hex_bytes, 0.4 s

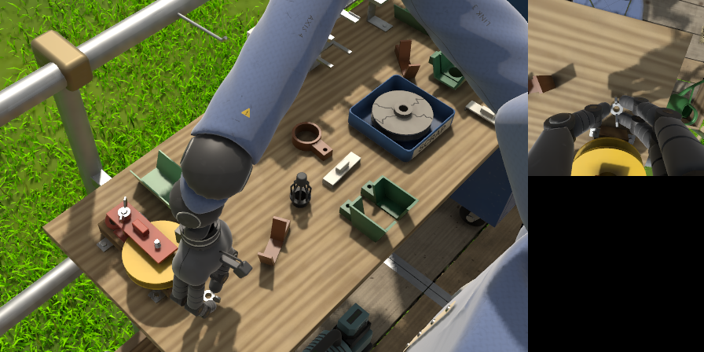R -94 1016 549, -1 100 0, -58 -1 -82, 12, tips 0 -20 176, 15 14 178, -15 14 178. Camera 1066, 0 79 62, 100 0 0

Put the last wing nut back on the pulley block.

67A7DD4327F37F3914FFF8008178008008008008007F67F7
